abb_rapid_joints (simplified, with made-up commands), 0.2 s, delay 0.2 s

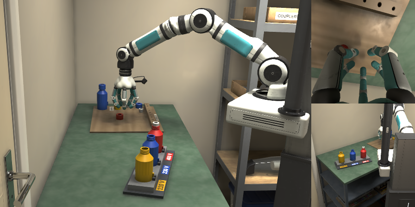R joints -9 53 68 0 59 -79, 725 110 108, -1 0 -100, 3 100 0, 46, tips 0 -31 146, 30 -9 146, 18 25 147, -18 25 147, -30 -10 146. Torso joints 728. Base. Camera -265 1391 581, 51 -81 -27, -84 -55 4
MoveAbsJ [-9.3,53.3,67.5,0.3,59.4,-79.3], v10, fine, tool0;
g_MoveTo 46.4;
Set_thumb [0.0,-31.2,146.4];
Set_index [29.8,-9.5,146.1];
Set_middle [18.3,25.4,146.5];
Set_ring [-18.1,25.2,146.5];
Set_little [-29.9,-9.9,146.4];
Set_torso [728.1];
Set_base [0.0,0.0,0.0];

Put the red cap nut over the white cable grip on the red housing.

MoveAbsJ [-5.2,68.9,44.5,0.1,66.5,-83.4], v500, fine, tool0;
Set_thumb [0.0,-30.7,146.5];
Set_index [29.9,-9.4,146.1];
Set_middle [17.9,25.5,146.5];
Set_ring [-18.1,25.4,146.5];
Set_little [-30.0,-9.9,146.4];
Set_base [-0.1,0.1,0.0];
